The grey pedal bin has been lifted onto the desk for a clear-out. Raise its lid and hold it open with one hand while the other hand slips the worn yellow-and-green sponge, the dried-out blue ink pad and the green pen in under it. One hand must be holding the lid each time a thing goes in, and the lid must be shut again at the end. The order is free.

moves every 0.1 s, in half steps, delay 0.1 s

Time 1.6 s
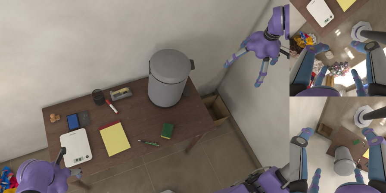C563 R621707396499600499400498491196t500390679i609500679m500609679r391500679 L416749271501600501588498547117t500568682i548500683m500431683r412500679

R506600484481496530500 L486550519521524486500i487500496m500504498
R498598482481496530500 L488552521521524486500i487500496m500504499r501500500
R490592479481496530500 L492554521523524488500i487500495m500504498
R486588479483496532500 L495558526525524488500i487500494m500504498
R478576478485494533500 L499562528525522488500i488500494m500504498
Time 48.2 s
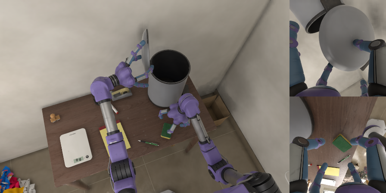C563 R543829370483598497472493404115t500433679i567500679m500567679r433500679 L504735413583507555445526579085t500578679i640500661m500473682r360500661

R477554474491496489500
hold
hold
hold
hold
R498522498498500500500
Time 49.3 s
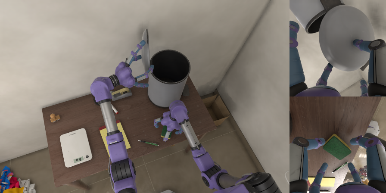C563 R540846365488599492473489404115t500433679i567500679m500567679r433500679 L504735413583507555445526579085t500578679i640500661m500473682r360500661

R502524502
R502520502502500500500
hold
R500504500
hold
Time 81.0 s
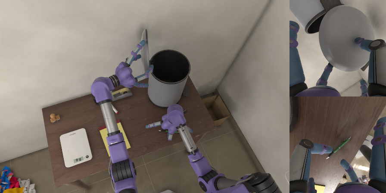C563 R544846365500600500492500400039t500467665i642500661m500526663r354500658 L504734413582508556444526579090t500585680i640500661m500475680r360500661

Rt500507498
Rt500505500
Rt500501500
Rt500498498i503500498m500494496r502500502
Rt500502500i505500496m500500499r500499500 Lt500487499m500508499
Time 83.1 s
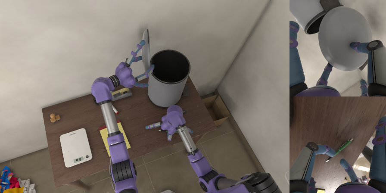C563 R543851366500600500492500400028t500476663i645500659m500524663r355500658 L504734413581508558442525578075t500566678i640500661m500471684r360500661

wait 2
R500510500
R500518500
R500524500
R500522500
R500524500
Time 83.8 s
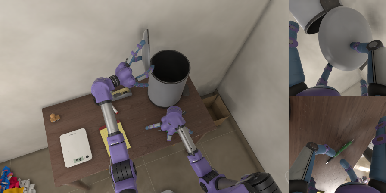C563 R543855366500600500492500400028t500476663i645500659m500524663r355500658 L504734414581508558442525578075t500566678i640500661m500471684r360500661

R500522500
R500512500
hold
hold
Rt500505500i501500499m500495500
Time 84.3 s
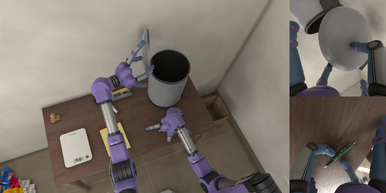C563 R543858366500600500492500400028t500476663i645500659m500524663r355500658 L504735414581508558442525578075t500566678i640500661m500471684r360500661

hold
Rt500505500m500495500
Rt500505500m500495500
Rt500505500m500495500
Rt500505500m500495500
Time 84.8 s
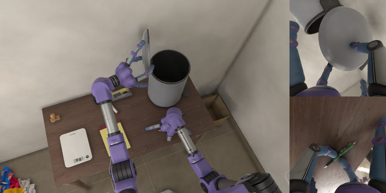C563 R543858366500600500492500400012t500485663i644500660m500516663r355500658 L504734414581508558442525578075t500566678i640500661m500471684r360500661

Rt500505500m500494500
Rt500505500m500494500
Rt500501499m500499499
R500502500t500503496i501500499m500495495r501500501
Ri499500500r502500502
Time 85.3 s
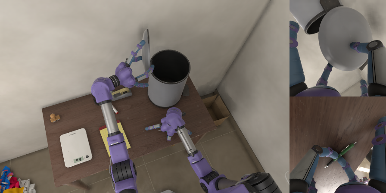C563 R543858366500600500492500400005t500488663i643500660m500513663r355500658 L504734414581508558442525578075t500566678i640500661m500471684r360500661

Rt500505497i499500501m500493496r503500503
Rt500504498m500494497
Ri501500499r502500502
hold
R500498500
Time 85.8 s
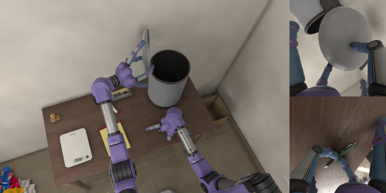C563 R543858366500600500492500400004t500489663i641500662m500512663r358500661 L504735414581508558442525578075t500566678i640500661m500471684r360500661

R502482500i498500501r501500501
R502462500
R504444502i497500502
R504438502
R504458504
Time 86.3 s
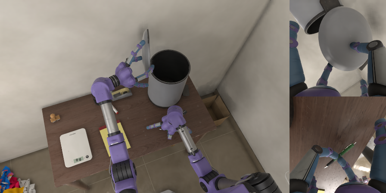C563 R544848366500600501492501400004t500489663i638500664m500512663r360500663 L504734414581508558442525578075t500566678i640500661m500471684r360500661

R502484502
hold
hold
Ri504500496r496500496
hold
hold
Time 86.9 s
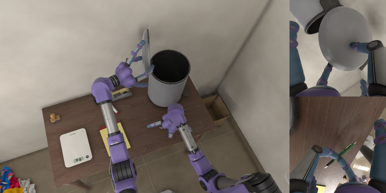C563 R544846366500600500492500400004t500489663i639500663m500512663r359500662 L504735414581508558442525578075t500565678i640500661m500471684r360500661

Ri502500497
Ri500500499r496500496
hold
Rr496500496
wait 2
R506462517508502501500
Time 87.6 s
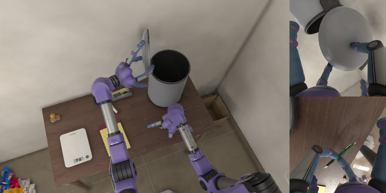C563 R544846366500600500492500400004t500489663i640500660m500512663r362500664 L504734414581508558442525578075t500565678i640500661m500471684r360500661

R515422536518504502500
R518400544524506502500
R518402542522506502500
R516402542522506504500
R516400540524506504500
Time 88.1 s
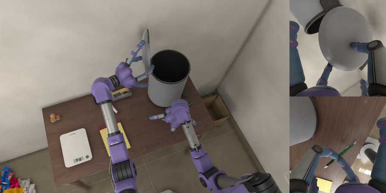C563 R548825376498599517487516402004t500489663i640500660m500512663r362500664 L504735414581508558442525578075t500565678i640500661m500471684r360500661

R518400536524506504500
R519400532524508504500
R519400530524508504500
R517398528524508504500
R517398528523508506500
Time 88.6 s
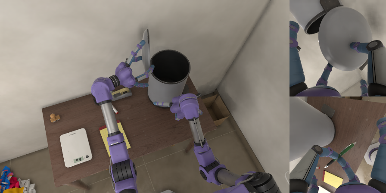C563 R553798386495592538480537409004t500489663i640500660m500512663r362500664 L504735413581508558442525578074t500565678i640500661m500471684r360500661

R515398528523510508500
R511398533521512508500
R502402540519512508500
R494412556513514509500
R487422569507516509500
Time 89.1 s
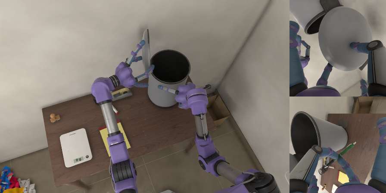C563 R555771396493583555468551420004t500489663i640500660m500512663r362500664 L504734413581508558442525578074t500565678i640500661m500471684r360500661

R483434585499520506500
R481448593493522505500
R480466597485522505500
R482482597482522502500
R483494587478520502500
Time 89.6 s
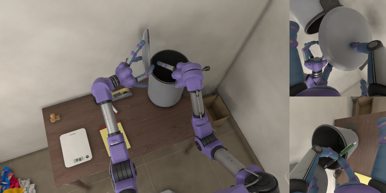C563 R550758419499587550451543424004t500489663i640500660m500512663r362500664 L504734414581508558442525578074t500565678i640500661m500471684r360500661

R484500575476518502500
R486502563476518504500
R487504553476516504500
R486504541476514504500
R483504530476512504500
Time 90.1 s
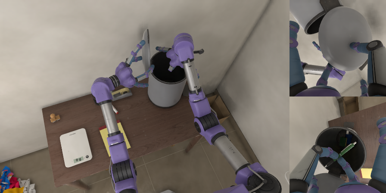C563 R546758436505596527438524426004t500489663i640500660m500512663r362500664 L504734414581508558442525578074t500565678i640500661m500471684r360500661

R478502518475512506500
R473500507477510506500
R474510499481506506500
R480530496486504503500
R490534497492502501500
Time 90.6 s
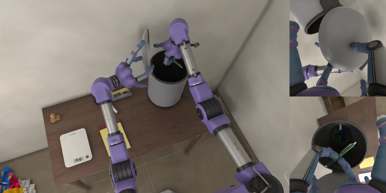C563 R540760439503600505430506428004t500489663i640500660m500512663r362500664 L504735413581508558442525578074t500565678i640500661m500471684r360500661

R494518499
hold
hold
hold
Rt500493499i499500501m500506501r496500497
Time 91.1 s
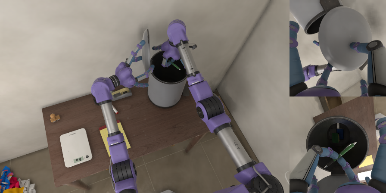C563 R539763438502600503430504429004t500489663i640500660m500512663r362500664 L504734414581508558442525578074t500565678i640500661m500471684r360500661

Ri490500507m500505500
Rt500493499i489500507m500505500r507500505
Rt500492501i489500507m500506501r511500508
Rt500491503i489500507m500510506r511500508
Rt500490504i488500506m500510506r511500507
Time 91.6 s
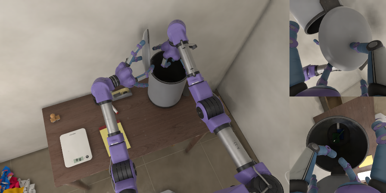C563 R539763438502600503430504429022t500478662i629500668m500519664r368500669 L504734414581508558442525578074t500565678i640500661m500471684r360500661

Rt500491503i488500506m500510505r512500507
Ri488500505m500510505r512500507
Rt500497501i488500505m500511505r512500506
Ri488500504m500509504r512500506
Ri488500504m500507503r512500505
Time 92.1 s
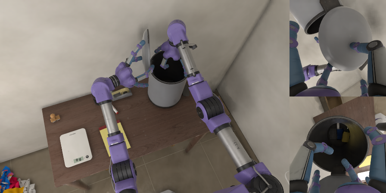C563 R539763438502600503430504429048t500468666i610500677m500536673r385500679 L504734414581508558442525578074t500565678i640500661m500471684r360500661

Ri488500504m500504503r513500505
Rt500499502i487500503m500503502r513500504
Rt500497505i487500503m500503502r513500504 Lt500518500m500494500
Rt500495507i487500502m500503502r513500503 Lt500517500
Rt500494507i487500502m500503502r513500503 Lt500521499
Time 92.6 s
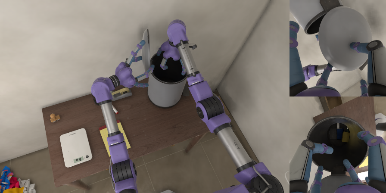C563 R539763438502600503430504429057t500465670i591500682m500542677r405500686 L504734413581508558443525578083t500572678i640500661m500470684r360500661

Rt500493506i487500501r513500502 Lt500511500m500494500
Rt500493505i487500501r511500502 Lt500503502m500494500
Ri487500500r508500501 Lm500494499
Ri487500500r506500500 Lt500501502m500494499
Ri487500499r504500500 Lt500504501m500494499
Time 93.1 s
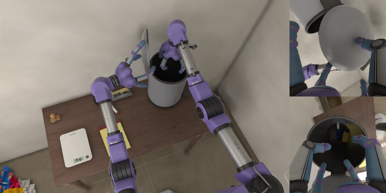C563 R539763438502600503430504429070t500455679i571500683m500544678r422500689 L504734413582507556444526579106t500586679i640500661m500461683r360500661

Ri488500499r504500500 Lt500505501m500494499
Ri488500499r504500500 Lt500505501m500494499
Ri488500498 Lt500506501m500494499
Ri489500498r503500499 Lt500506500m500494499
Ri492500498r503500499 Lt500507499m500494498
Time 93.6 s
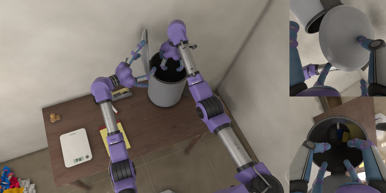C563 R539763438502600503430504429070t500455679i552500682m500544678r428500689 L504734413582507556444526579123t500595681i640500661m500452682r360500661

R498494500i494500498r504500499 Lt500508499m500494499
R492460503506498501500r505500499 Lt500507499m500492499
R485420507510496501500r505500499 Lt500506499m500491500
R481398506512494499500r505500499 Lt500506499m500491500
R481398504512494499500r505500499 Lt500506499m500490500
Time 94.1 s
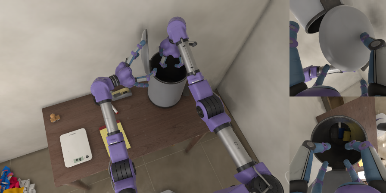C563 R537752439502600508431507428070t500455679i545500679m500544678r435500687 L504734413582507556444526579145t500606680i640500661m500441680r360500661

R482400500514496497500r505500499 Lt500506498m500491499
R482400496514498497500r505500499 L496500498t500507498m500491499
R481400490513498495500r504500499 L479500488500498500500t500506498m500491499
R481400486513498493500r504500499 L458500474t500505498
R472402477515500491500r504500499 L442502456500498500500
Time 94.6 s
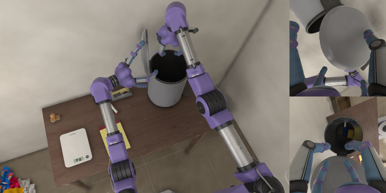C563 R533725439504598519434517427070t500455679i545500679m500544678r442500686 L501734412582508557443526578169t500616677i640500661m500427679r360500661

R467408473515502491500r503500499 L435504443500498500500t500501500
R461414466517500490500r503500498 L435508429502500500500t500499501
R456416459517500490500r503500498 L438510417t500498501
R448422457517500494500r503500498 L441512412502502498500
R444430454514498497500r504500498 L443512410t500498500
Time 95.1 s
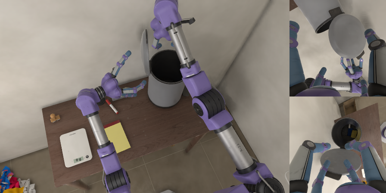C563 R523701431512593534436533431070t500455679i545500679m500544678r447500683 L484736394581508558442525577172t500616677i640500661m500425679r360500661

R432454461512496505500r504500498 L447512408
R418480472509494515500r504500498 L447512408500502500500
R426514493504496520500r504500498 L447510406
R447534511500498522500r504500498 L452508413498502500500
R472530515498498516500 L471506445
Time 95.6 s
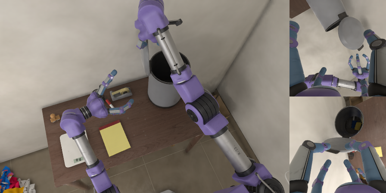C563 R504695424502591542434532432070t500455679i545500679m500544678r453500680 L470739369580507559441525577170t500615677i640500661m500425679r360500661

hold
Lt500501500
hold
hold
R500518500496500498500
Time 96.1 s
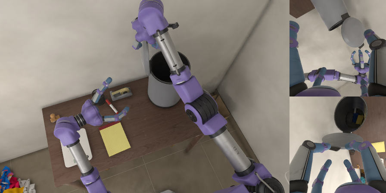C563 R502698426497591541433529431070t500455679i545500679m500544678r455500679 L468740365581508558442525577171t500616677i640500661m500425679r360500661

R500534502492498497500
R500538502490496499500
R504532500488494501500
R508526499488494503500
R512520499487496505500
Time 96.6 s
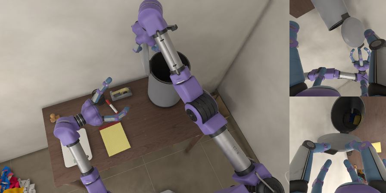C563 R502706425496594534436524427070t500455679i545500679m500544678r455500679 L468739365581508558442525577171t500616677i640500661m500425679r360500661

R520508500485498509500
R530498503485500513500
R538490506484502515500
R540492506482504514500 L500500500
R544496506480504516500
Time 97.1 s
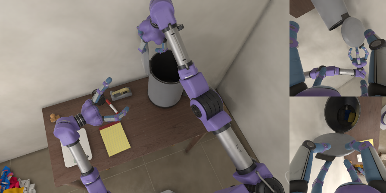C563 R509707426487597521435508425070t500455679i545500679m500544678r455500679 L468740365581508558442525577171t500616677i640500661m500425679r360500661

R550502507478504518500
R555506510476504522500
R559502510473506525500r500499499
R561500512475508528500r500498499
R561502512475510528500
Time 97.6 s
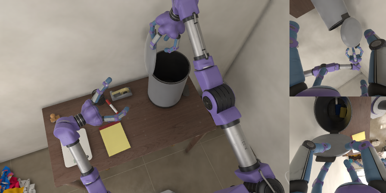C563 R522707427469595502433479429070t500455679i545500679m500544678r455500679 L468739365581508558442525577171t500616677i640500661m500425679r360500661

R557512512475512526500r500499500
R555518512474514523500r500500501
R555524514474516523500r500501501
R555524514474516523500
R555530514474516523500
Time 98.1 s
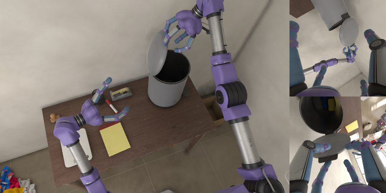C563 R536710430447584487433449446070t500455679i545500679m500544678r455500679 L468739365581508558442525577171t500616677i640500661m500425679r360500661

R553530513476516524500
R557540514478516522500
R561548512478514520500
R563560512480516520500
R561568512484518519500
